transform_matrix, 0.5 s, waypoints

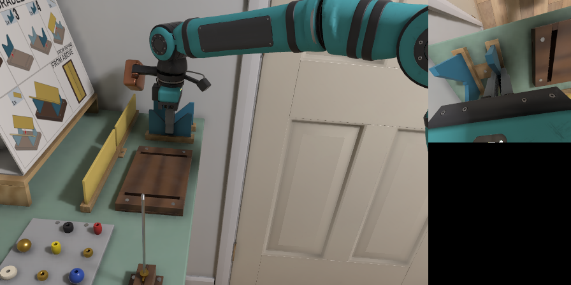R 656 -529 838, 0 0 -100, 11 99 0, 8. Camera 645 333 1283, -11 -87 -49, -99 8 8
matrix: -0.994 0.112 0.003 0.656 0.112 0.994 0.002 -0.529 -0.002 0.002 -1.000 0.838; gripper: 0.008

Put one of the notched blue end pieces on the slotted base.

matrix: -0.994 0.112 -0.009 0.660 0.112 0.994 0.003 -0.502 0.009 0.002 -1.000 0.892; gripper: 0.000
